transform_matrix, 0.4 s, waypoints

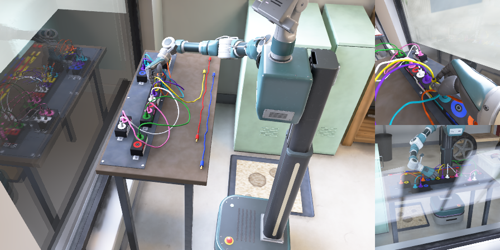R 584 -305 69, -20 67 -72, 85 48 21, 0, tips 21 38 125, 16 59 126, 6 45 63, -10 43 55, -22 42 51. Base. Camera 196 1061 1120, 12 -72 -69, -99 -16 0
matrix: -0.487 0.849 -0.205 0.584 0.565 0.485 0.668 -0.305 0.667 0.209 -0.716 0.069; gripper: 0.000; thumb: 0.021 0.038 0.125; index: 0.016 0.059 0.126; middle: 0.006 0.045 0.063; ring: -0.010 0.043 0.055; little: -0.022 0.042 0.051
base: 0.000 0.000 0.000

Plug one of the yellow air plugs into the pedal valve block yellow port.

matrix: -0.483 0.849 -0.214 0.582 0.562 0.488 0.668 -0.305 0.671 0.203 -0.713 0.058; thumb: 0.020 0.072 0.108; index: 0.023 0.025 0.108; ring: -0.010 0.043 0.056
